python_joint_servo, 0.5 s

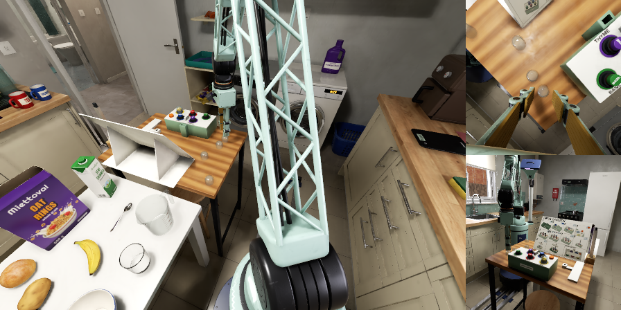R joints 32 35 108 1 38 -98, 653 -383 81, 1 1 -100, 91 -42 0, 51. Torso joints 85. Base. Camera 39 152 659, 52 -51 -69, -70 -71 0
arm.servo_j([0.558, 0.603, 1.877, 0.024, 0.660, -1.715])
arm.gripper.move(0.051)
torso.move(0.085)
base.move(0.000, 0.000, 0.000)

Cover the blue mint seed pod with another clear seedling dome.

arm.servo_j([0.555, 0.616, 1.877, 0.008, 0.654, -1.699])
